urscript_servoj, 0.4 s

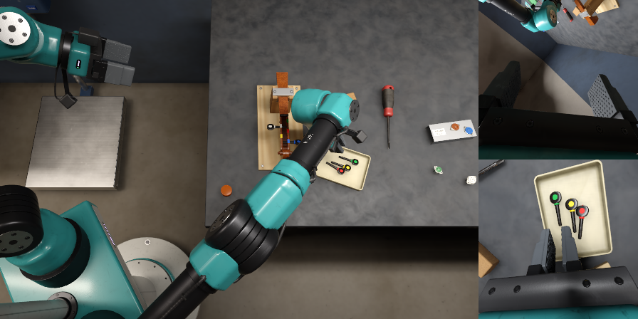R joints -17 70 40 125 -72 87, 829 -29 72, 33 -45 -83, -81 -59 0, 13. L joints -3 -16 124 36 23 149, 430 287 384, 77 -45 -46, 20 84 -50, 94. Camera 399 -198 1041, 17 27 -95, 85 -53 0
servoj([-0.2998, 1.2263, 0.7030, 2.1864, -1.2509, 1.5179]) # right
rq_move(221) # right
servoj([-0.0459, -0.2800, 2.1599, 0.6234, 0.4035, 2.6068]) # left
rq_move(0) # left

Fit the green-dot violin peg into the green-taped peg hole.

servoj([-0.2855, 1.2378, 0.6870, 2.1871, -1.2442, 1.5052]) # right
servoj([-0.0422, -0.2572, 2.1424, 0.6356, 0.4219, 2.5529]) # left
rq_move(109) # left
